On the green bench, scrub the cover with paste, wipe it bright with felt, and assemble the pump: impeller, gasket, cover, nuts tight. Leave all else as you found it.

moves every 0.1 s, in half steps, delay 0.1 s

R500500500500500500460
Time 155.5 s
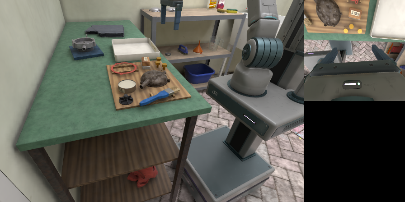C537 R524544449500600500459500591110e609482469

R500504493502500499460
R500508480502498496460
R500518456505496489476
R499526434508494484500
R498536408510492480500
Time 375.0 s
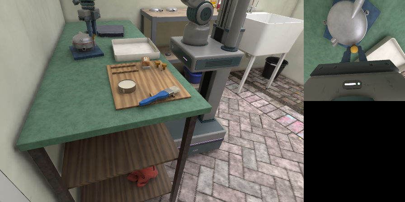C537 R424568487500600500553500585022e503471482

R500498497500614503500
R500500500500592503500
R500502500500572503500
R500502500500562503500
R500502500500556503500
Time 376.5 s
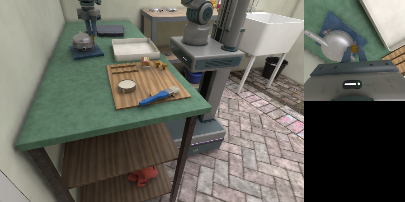C537 R423568487501600500594499465022e503476471

R500498500500500500500
hold
R501498502500492500500
hold
hold
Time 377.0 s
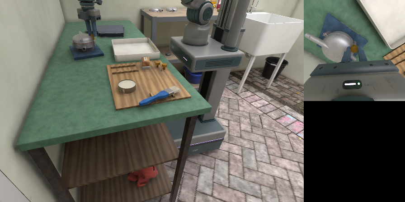C537 R423568487501600500592499460022e503476471

R500498500500496500512
hold
hold
hold
hold
R501498502
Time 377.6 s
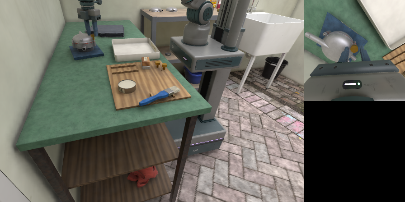C537 R423568487501600500593499462034e503476471

R501494502
R503486500
R506478495500496500500
R521470488501486502500
R542466480501472502500
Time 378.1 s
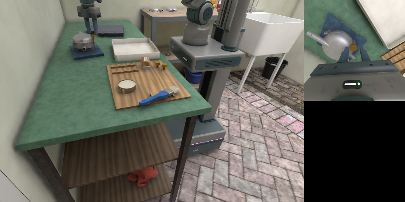C537 R424565487501600500593499464034e504475471

R570472467500456500500
R592482453500440500500
R605496444500430500500
R613508441500426500500
R615522441502424499500
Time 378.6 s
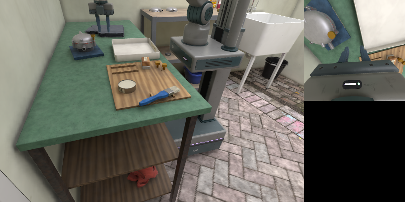C537 R445560476499600500599501512034e521461472

R617528440500422497500
R616530438500422497500
R614528440500424497500
R614530440500424500500
R616530438500424500500
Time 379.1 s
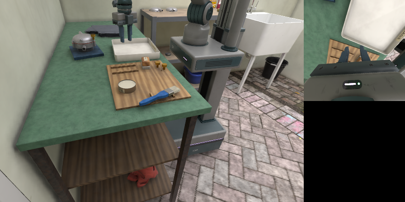C537 R475567461500600500569500573034e538451476

R617530440500424500500
R616532438500424497500
R605532444500430497500
R591532452499440498500
R570526464500456500500
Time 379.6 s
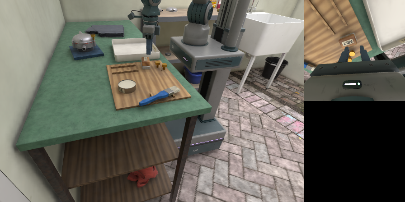C537 R504575446499600500509500600034e548447478

R547520476500470500500
R523512488499484498500
R506504495
R500500500
R500500500500500500500
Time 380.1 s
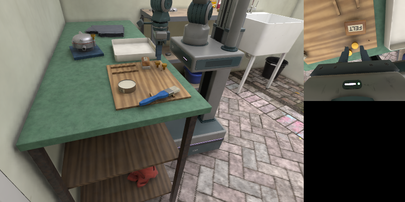C537 R513579442500600499490501600034e550448475

hold
R498502501
R498506501
R498514501
R498520504503500500500
R498526504
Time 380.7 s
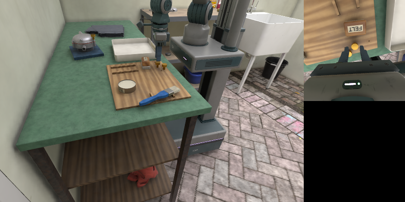C537 R513581442500600500490500600034e549448474

R498528501
R500524500
R500516500
hold
R500502500
